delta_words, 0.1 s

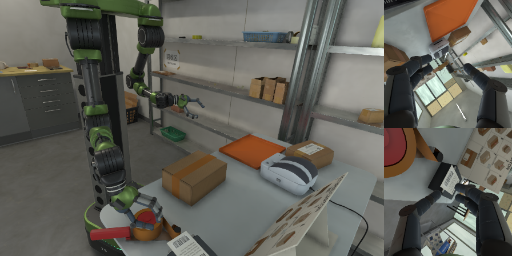R -99 532 506, 80 57 -20, 60 -80 10, 26, tips 0 -22 146, 12 21 146, -12 21 146. L 59 411 1248, 86 42 -28, 50 -63 59, 60, tips 0 39 145, 12 -38 146, -12 -38 147. Base. Camera 666, 1 39 92, 100 -4 0

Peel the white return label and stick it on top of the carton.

R right 20 up 3 near 7 tipaway 6 cw 17 tipright 9 close 1t500500500i500500500m500500500 L right 0 close 1t500500500i500499500m500500500 B500500500
